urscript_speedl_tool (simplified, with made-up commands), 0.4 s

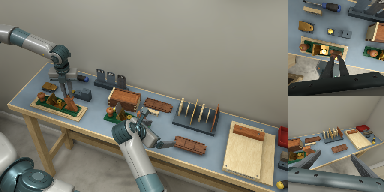R 109 963 717, 55 67 50, 67 0 -74, 128. L -344 1067 1021, 0 100 0, 100 0 2, 19. Base. Camera 1200, 3 72 69, 100 -4 0

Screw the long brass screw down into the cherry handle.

right: speedl(in_tool([0.000, 0.000, 0.000, 0.00, 0.00, 0.00]), a=5)
right: rq_move(0)
left: speedl(in_tool([0.000, 0.000, 0.001, 0.00, 0.00, 0.46]), a=5)
left: rq_move(255)
set_base([0.000, 0.000, 0.000])
